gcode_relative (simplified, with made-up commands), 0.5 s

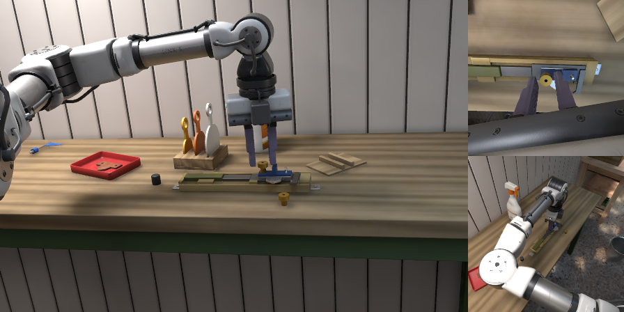R 699 176 59, 0 0 -100, 95 -32 0, 26. Base. Camera 342 -650 401, 32 88 -35, 92 -37 -9

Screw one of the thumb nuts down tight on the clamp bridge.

G91 G1 X-0.1 Y-0.1 Z0.3 A-0.1 B-0.1 C63.9 S25.7
